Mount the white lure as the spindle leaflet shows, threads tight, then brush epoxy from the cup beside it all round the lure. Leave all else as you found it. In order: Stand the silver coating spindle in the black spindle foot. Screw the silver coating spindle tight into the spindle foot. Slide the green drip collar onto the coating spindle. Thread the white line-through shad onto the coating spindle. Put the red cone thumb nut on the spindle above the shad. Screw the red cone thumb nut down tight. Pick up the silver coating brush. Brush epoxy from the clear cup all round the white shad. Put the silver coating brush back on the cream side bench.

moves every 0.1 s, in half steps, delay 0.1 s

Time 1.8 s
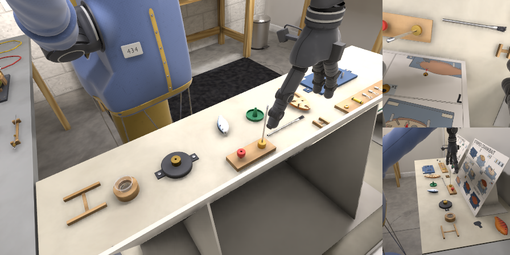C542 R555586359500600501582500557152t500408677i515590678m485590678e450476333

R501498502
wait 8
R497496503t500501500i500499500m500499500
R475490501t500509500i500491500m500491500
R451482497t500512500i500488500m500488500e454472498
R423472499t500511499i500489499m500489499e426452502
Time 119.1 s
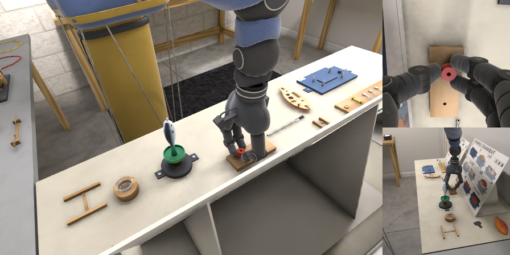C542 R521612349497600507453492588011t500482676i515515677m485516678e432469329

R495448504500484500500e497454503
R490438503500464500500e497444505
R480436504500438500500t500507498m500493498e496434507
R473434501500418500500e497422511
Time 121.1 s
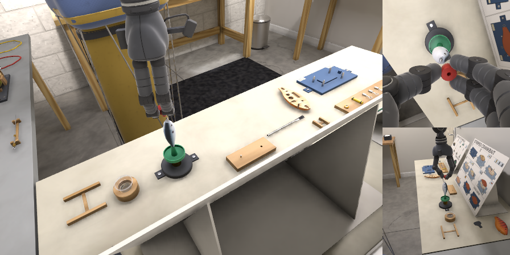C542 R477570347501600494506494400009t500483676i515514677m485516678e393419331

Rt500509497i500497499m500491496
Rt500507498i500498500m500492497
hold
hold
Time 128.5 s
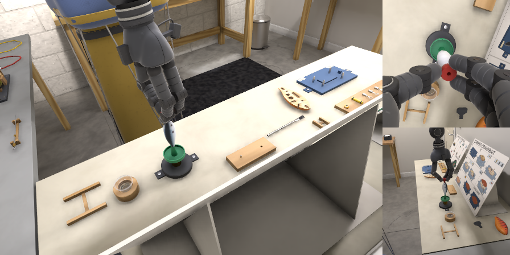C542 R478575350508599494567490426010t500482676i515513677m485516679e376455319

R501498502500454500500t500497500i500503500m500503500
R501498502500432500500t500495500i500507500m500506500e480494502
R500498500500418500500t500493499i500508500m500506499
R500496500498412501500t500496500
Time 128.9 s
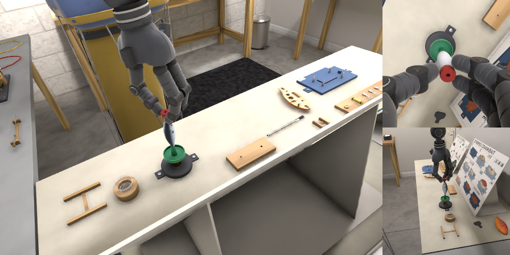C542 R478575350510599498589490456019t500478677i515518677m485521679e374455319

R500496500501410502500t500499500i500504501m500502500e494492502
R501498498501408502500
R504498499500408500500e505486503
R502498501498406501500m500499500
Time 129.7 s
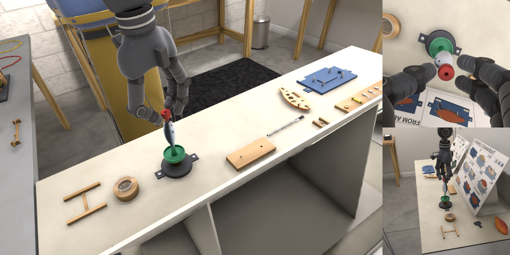C542 R478575349504600508560491579025t500476676i515523678m485523678e376448320

R507496502500404500500
R505496505500404500500e536472509
R503498503498402501500
R505496503498400501500
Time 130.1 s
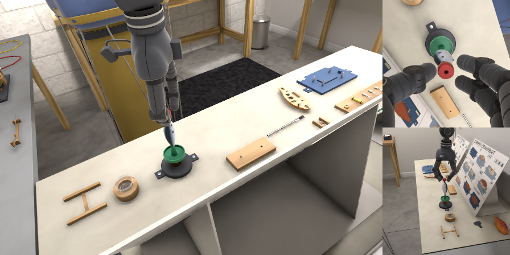C542 R479575349498600509493491599025t500476676i515523678m485523678e384442322

R504498505498398501500e541470513
R504496505498398501500
R504496505500398500500e535466515
R504496505500398500500
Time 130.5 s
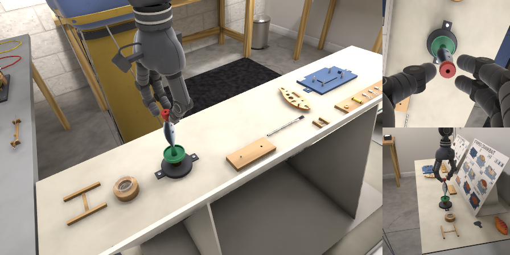C542 R479575349493600504427492568025t500476676i515523678m485523678e393435325

R502496506500396500500
R500498508500396500500e525470516
R502496506500398500500e521470515
R500498506500398500500
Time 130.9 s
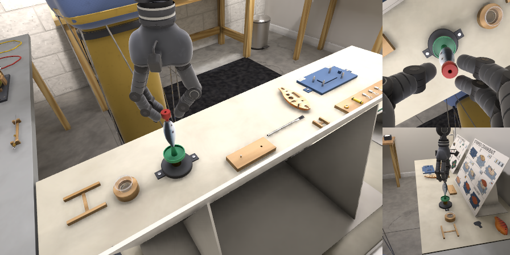C542 R480575350492600499400492498025t500476676i515523678m485523678e399427328

R500496506500398500500e512472513
R497498505500400500500
R500496506500400500500
R499498504500400500500
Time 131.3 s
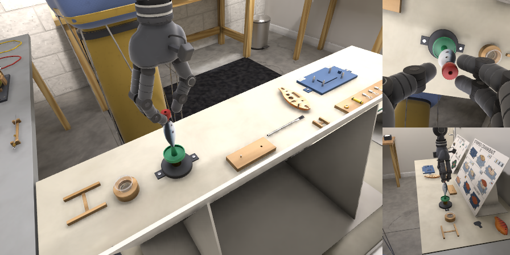C542 R479575350495600494429492430025t500476676i515523678m485523678e402421332

R499498504501416502500e478514489
R497498505501434502500e458550470
R497498503500462500500e463550473
R500498500500486500500
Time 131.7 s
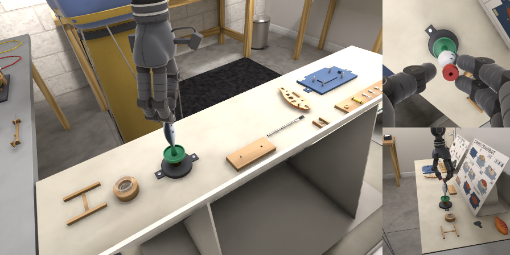C542 R479575351498600493478493403025t500476676i515523678m485523678e398423330

R503498503
hold
hold
hold
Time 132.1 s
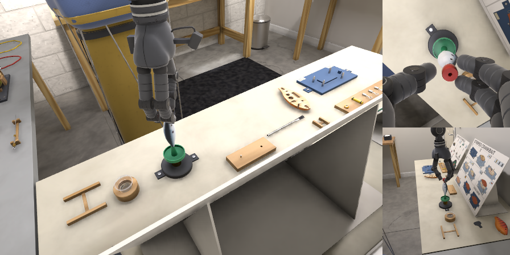C542 R479575350498600493481493402025t500476676i515523678m485523678e397426329

R498498501t500504500i500494500m500495500
R498498499
Rt500504500i500494500m500495500
R501496504500504500500t500504500i500494500m500494500
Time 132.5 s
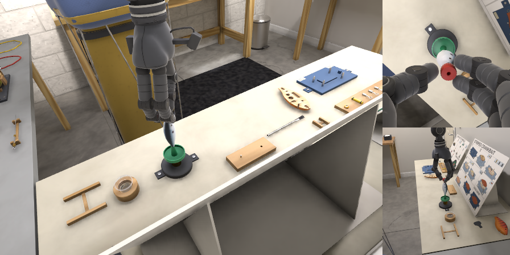C542 R479575350498600493480493402019t500478676i515519678m485520678e396426329

R501496504500512500500t500504500i500495500m500495500
R501498504500524500500t500504501m500499500
R503498503500546500500t500501500i500498499m500498499
R503498503500568500500t500508496i500492496m500492496
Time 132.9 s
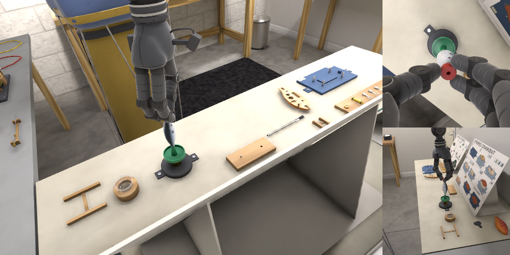C542 R479575350498600493467493406011t500482677i515515679m485517679e396426328

R502498501500586500500t500516492i500486494m500485494e497524490
R502498501500596500500t500518491i500485493m500483493
R502498501500600500500t500519491i500484493m500483493e495530489
R502496501500600500500t500520491i500483493
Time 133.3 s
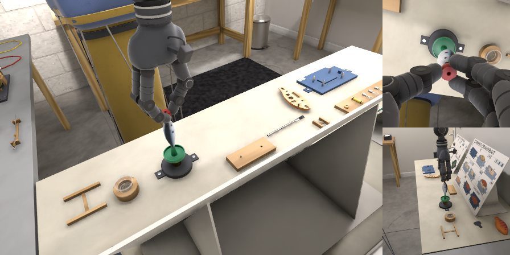C542 R479575349494600496417493444007t500484676i515513677m485514677e396431327

R502496501500602500500t500520490m500483493e484530488
R500496500500602500500
R501496502500600500500
R499498502500602500500i500484493m500484493e476534488
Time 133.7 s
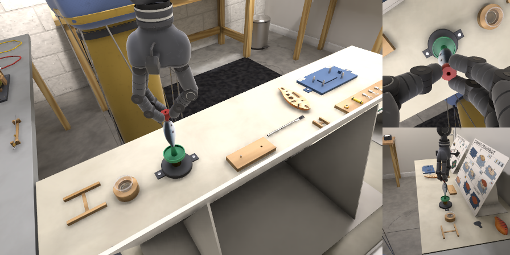C542 R479575349493600502402493516007t500484676i515513678m485514677e393437324

R499498502500602500500
R499496502500602500500
R499496502500602500500e468532490
R499498504500600500500
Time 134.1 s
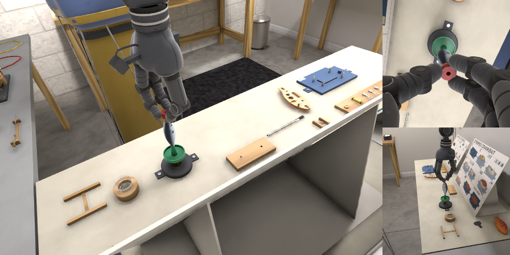C542 R479575348496600506439493579007t500484676i515512678m485514677e387444322

R499498504500598500500
R499498504500598500500e464530491
R499498504500598500500
R499498504500598500500
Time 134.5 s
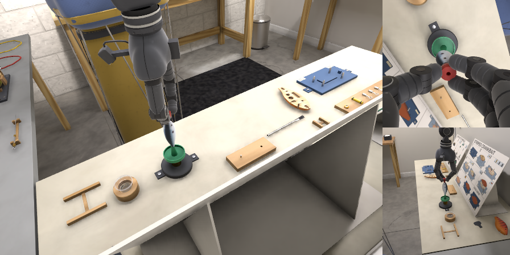C542 R478575348501600507508493599007t500484676i515512677m485513677e380450320

R500498506499596498500e474526497
R500498506499594498500
R500498506500594500500
R500498506500592500500e487520497
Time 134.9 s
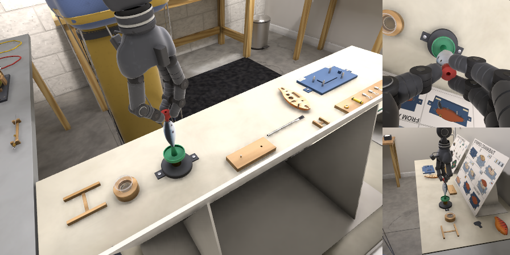C542 R478575349505600505571493570007t500484675i515512677m485514677e375455319

R502498508500592500500
R502498506500594500500
R502498506500594500500e495516497
R502498506500592500500
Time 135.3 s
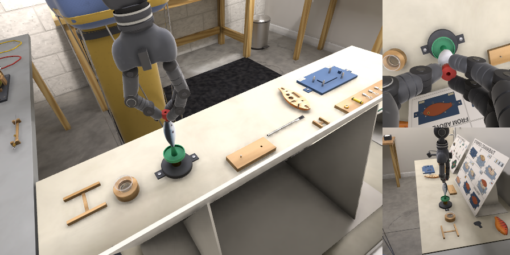C542 R478575349507600501599493508006t500484675i515512677m485513677e373459319

R502498508500594500500e506510498
R502498506498594501500e512506499
R504498505498582501500e517478501
R504498505500570500500e518472503
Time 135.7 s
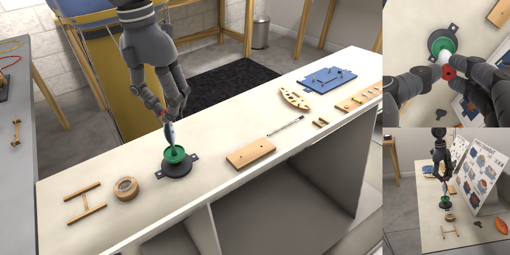C542 R478575350506600496582493444006t500484675i515512677m485514677e376460318

R501496504500544500500
R501496504500518500500
Rt500521490
Rt500515493i500489496m500488496
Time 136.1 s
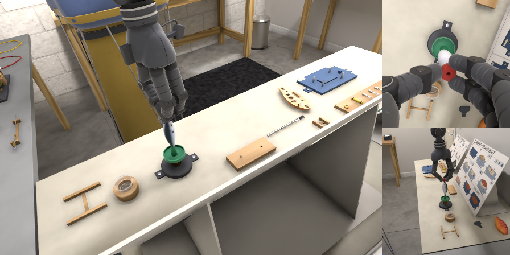C542 R478575350505600495564493424006t500484675i515512677m485514677e379456319

Rt500513494i500491496m500490496
Rt500506498i500495499m500495499
R501498504500496500500t500499500i500500499m500500499
R501498502500490500500t500499500i500501500m500501500
R501498502500482500500t500498499i500502499m500503499
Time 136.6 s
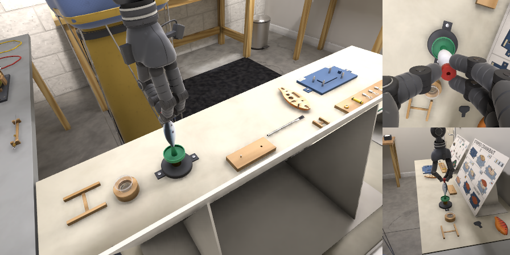C542 R478575350505600495565493425009t500483676i515513678m485515678e379456319

R499498502500462500500t500497500i500503500m500504500e488496501
R499498502500438500500t500494500i500509500m500507500
R500496500500422500500t500494501i500510501m500507501
R500496500500412500500t500497500i500507500e486492502
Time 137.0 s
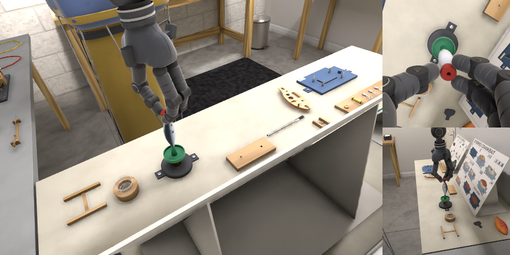C542 R478575350506600497584493446017t500479676i515518678m485519677e377455319

R500498500498408501500t500499500i500502500m500502500
R502498499500406500500t500500501
R502498499500408500500t500500501i500499500e490490501
R502496499500406500500
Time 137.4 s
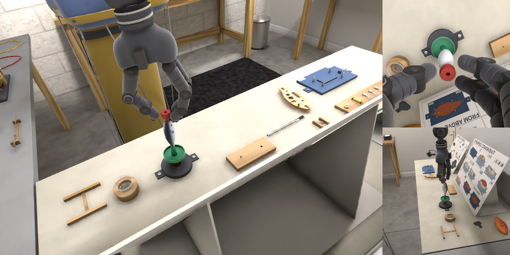C542 R478575349507600500600493501025t500476676i515524678m485523678e375453319

R502496501500406500500
R502498501500408500500e509484504
R502498501498406501500
R504496501498402501500
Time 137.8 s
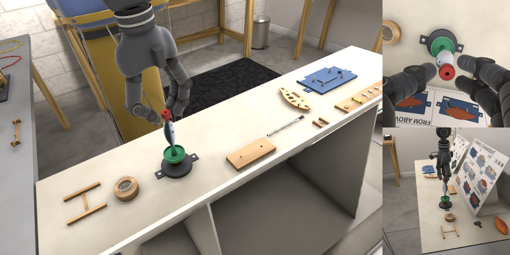C542 R478575349505600505571493570025t500476677i515523678m485523678e376449320

R504496501500402500500e524478506
R504496501500404500500
R503498503498404501500
R504498505498400501500e534474509
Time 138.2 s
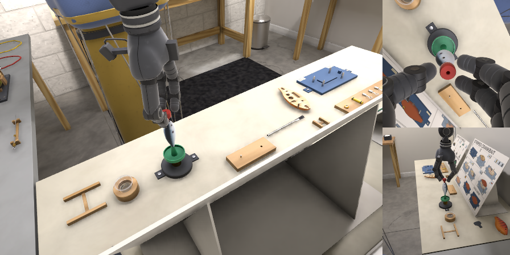C542 R479575348501600507507493600025t500476677i515523678m485523678e381444321

R505496505501400502500
R505496505501400502500e539470512
R504498505498398501500
R502496506498400501500e530468512
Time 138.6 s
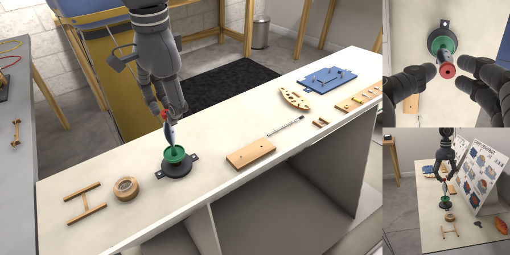C542 R479575349496600506445493583025t500476677i515523678m485523678e390438324

R502496506500398500500
R502496506500398500500e525470514
R500498506500396500500
R500498506500396500500e521470515
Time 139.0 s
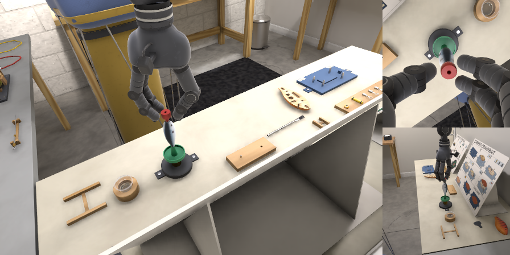C542 R479575349493600501401493513025t500476677i515523678m485523678e396430327

R502496506498396501500
R502496506498398501500
R498498507500400500500e505478511
R497498505500400500500
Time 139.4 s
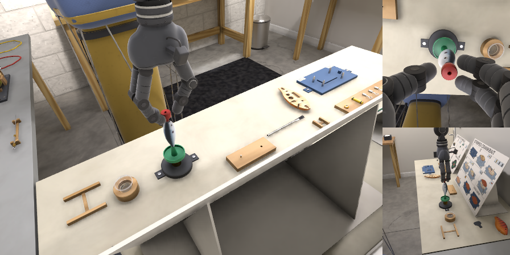C542 R479575350494600496415493448025t500476677i515523678m485523678e400424330

R497496503500410500500e482506495
R499496504500428500500e473524485
R499500502500456500500
R501498502
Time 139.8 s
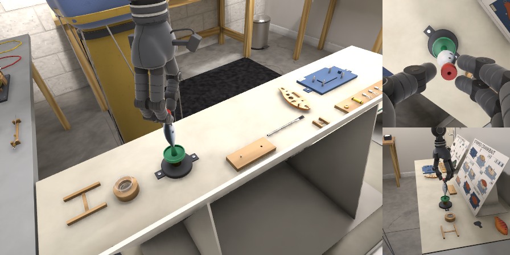C542 R479575350498600493473493404025t500476677i515523678m485523678e398423330

hold
hold
R501496504500500500500t500502500i500499500m500499500
Rt500506500i500495500m500496500
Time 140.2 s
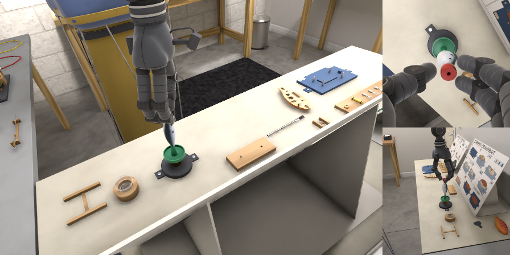C542 R479575350499600493480493402025t500476677i515523678m485523678e397423330

R501498504498502501500
R503498503498506501500t500506500i500495500m500496500
R503498503500512500500t500506500i500495500m500496500
R502498501500522500500i500495500m500496500
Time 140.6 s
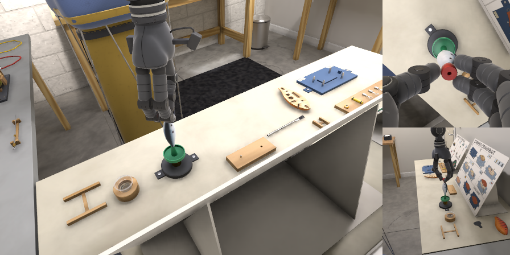C542 R479575350499600493478493403015t500482677i515519678m485520678e398423330

R501498502500544500500t500500499i500495500m500501500
R502498501500568500500t500509496i500495498m500494498
R502498501500586500500t500518491i500490495m500487495e499526490
R502498501500596500500t500524489i500486493m500483493
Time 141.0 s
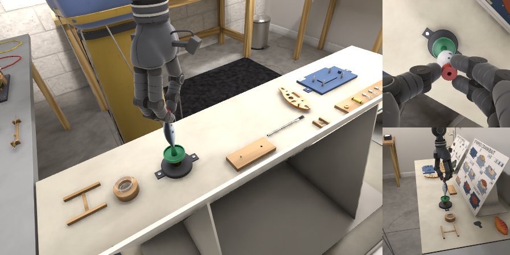C542 R479575350497600494456493411012t500483677i515515678m485519678e398426329

R502498501500602500500e495528489
R500496500500604500500i500485493m500483493
R500496500500602500500
R499496502500600500500e482532486
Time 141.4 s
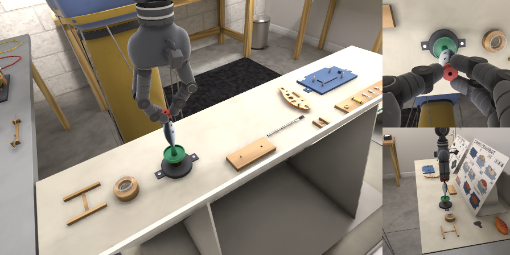C542 R480575349493600498405493471007t500486676i515514677m485517677e397431327

R499496502500602500500i500485494
R499496502498602501500
R497496505500602500500e474534489
R497496505500600500500
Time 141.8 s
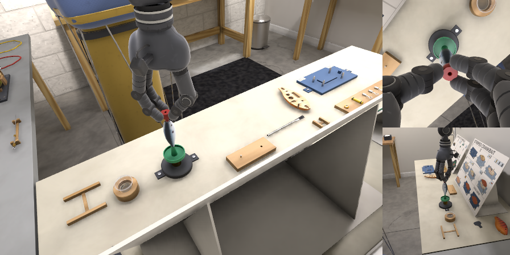C542 R479575348494600503411493544007t500486676i515514677m485516677e392438324

R498498507500602500500i500486494m500485494
R498498507500600500500e466534489
R498496507500598500500
R498498509500596500500t500521490i500487494m500486494
